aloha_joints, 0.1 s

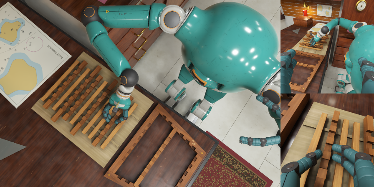R joints 84 79 -59 135 -135 74 -29, 524 -196 826, 62 9 -78, 32 -93 16, 20, tips 0 -19 146, 12 18 147, -12 18 146. L joints 49 66 55 137 -42 87 -84, 268 204 1128, 19 -91 -38, -98 -21 3, 126, tips 0 75 145, 12 -74 147, -12 -74 147. Torso joints 360. Base. Camera 601 21 1836, -23 -19 -95, -64 77 0
[0.847, 1.155, 0.953, 2.382, -0.733, 1.513, -1.474, 1.00, 0.000, 0.075, 0.145, 0.012, -0.074, 0.147, -0.012, -0.074, 0.147, 1.458, 1.371, -1.029, 2.357, -2.356, 1.291, -0.503, 0.16, 0.000, -0.019, 0.146, 0.012, 0.018, 0.147, -0.012, 0.018, 0.146, 0.360, 0.000, 0.000, 0.000]

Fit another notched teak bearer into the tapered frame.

[0.847, 1.155, 0.953, 2.382, -0.733, 1.513, -1.474, 1.00, 0.000, 0.075, 0.145, 0.012, -0.074, 0.147, -0.012, -0.074, 0.147, 1.451, 1.367, -1.033, 2.354, -2.367, 1.288, -0.501, 0.15, 0.000, -0.019, 0.146, 0.012, 0.019, 0.147, -0.012, 0.018, 0.146, 0.360, 0.000, 0.000, 0.000]
